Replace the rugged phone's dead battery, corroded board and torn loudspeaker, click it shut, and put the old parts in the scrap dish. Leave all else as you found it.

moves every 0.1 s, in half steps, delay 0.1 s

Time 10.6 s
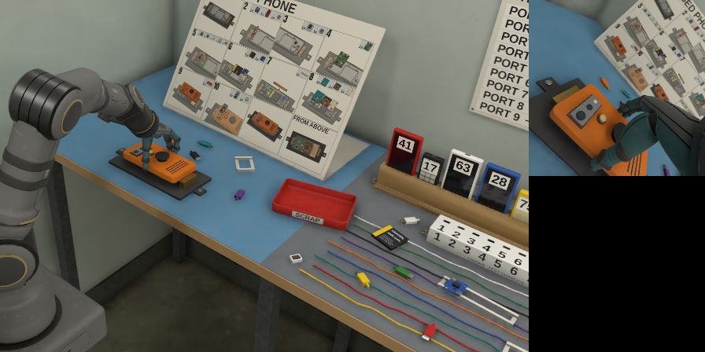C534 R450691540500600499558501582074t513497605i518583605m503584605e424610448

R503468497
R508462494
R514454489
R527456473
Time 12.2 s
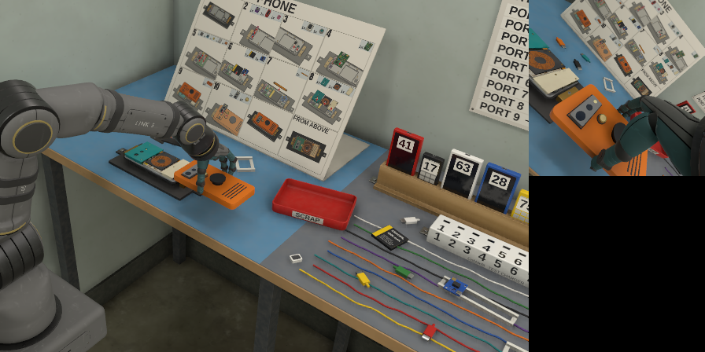C534 R487682503500600500558500581074t513497605i518583605m503584605e424608428

R530566470
R516562485
R508552494
R503538497
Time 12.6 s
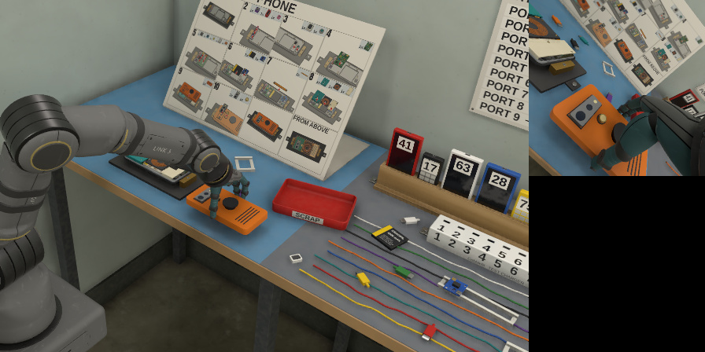C534 R492693498500600500558500581074t513497605i518583605m503584605e430610426

R502526499
hold
hold
hold
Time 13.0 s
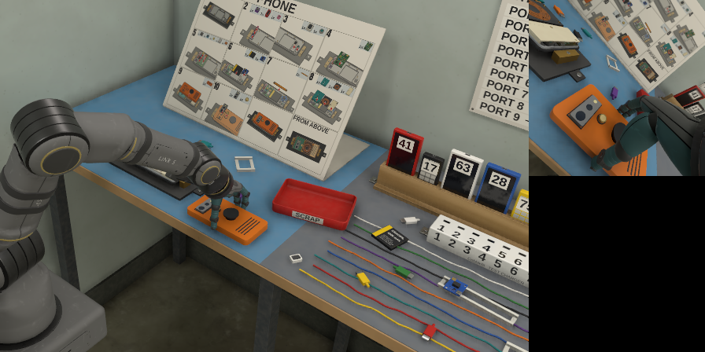C534 R492697498500600500558500581074t513497605i518583605m503584605e432611426

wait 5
R498500501t501515501i499490501m500495500
Rt499500500i500499500m500499500
Rt500499500i500501500m500501500
R501500502t500499500i500502500m500502500
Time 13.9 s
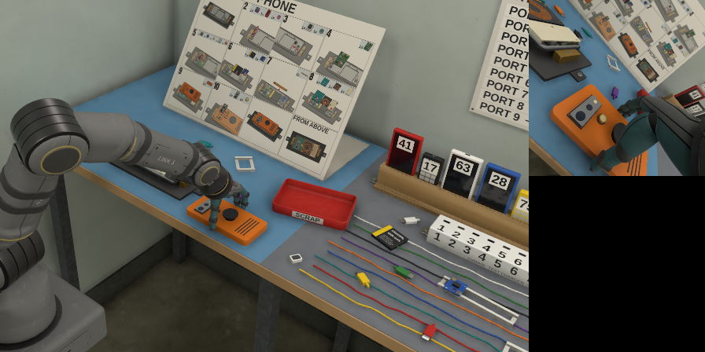C534 R492697498500600500558500581078t512494604i518584605m503584605e432611427

Rt500499500i500502500m500503500
Rt500499500i500502500m500503500
Rt500497499i500504499m500504500
Rt500497499i500503499
hold
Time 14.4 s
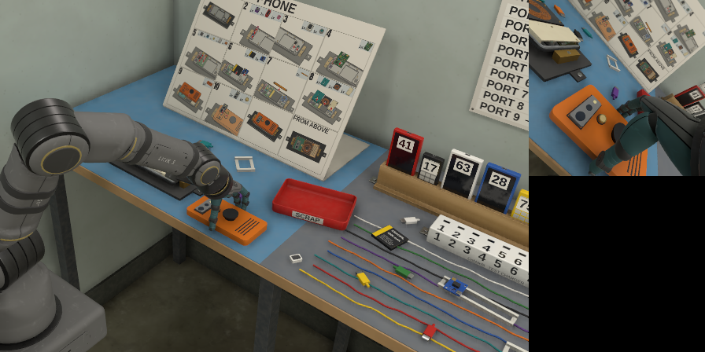C534 R492697498500600500558500581081t512491604i518589604m503589605e432611427

hold
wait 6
R500492500
R500480500
R498462501
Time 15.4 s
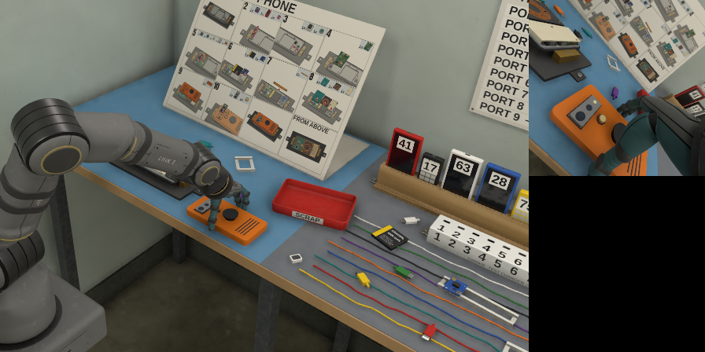C534 R492697498500600500558500581081t512490603i518590604m503590605e431611426

R495444507
R484434518
R471432534
R452444555
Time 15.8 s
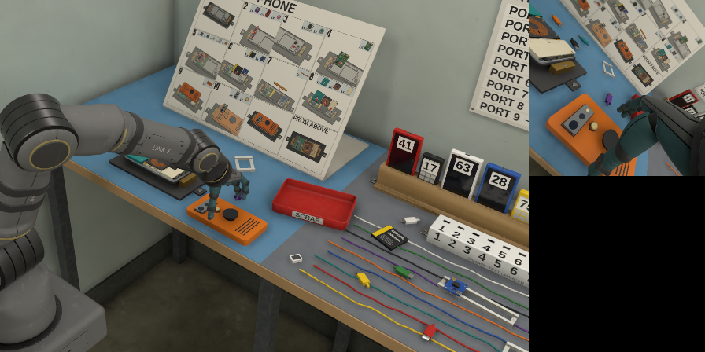C534 R490687500500600500558500581081t512490603i518590604m503590605e425608427

R436464573
R423480589
R415492595
R415496595503498500500
